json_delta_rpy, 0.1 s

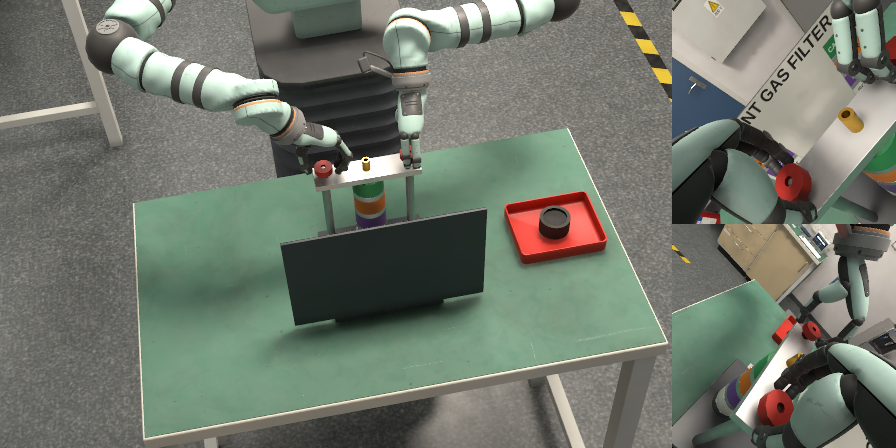R 477 -80 224, 0 -2 -100, 3 100 -2, 37, tips 13 15 104, 18 64 105, 3 64 105. L 479 70 224, 0 0 -100, -99 10 0, 37, tips 13 -14 104, 18 -65 106, 4 -64 105. Base. Camera 1727 -169 1479, -66 5 -75, 17 98 -8

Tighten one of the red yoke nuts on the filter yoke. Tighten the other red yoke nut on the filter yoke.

{"right": {"rotation": {"roll": 0.2, "pitch": -0.1, "yaw": 10.9}}, "left": {"position": {"x": 0.6, "y": 0.1, "z": -0.7}, "rotation": {"roll": -0.2, "pitch": -0.3, "yaw": 11.1}}}
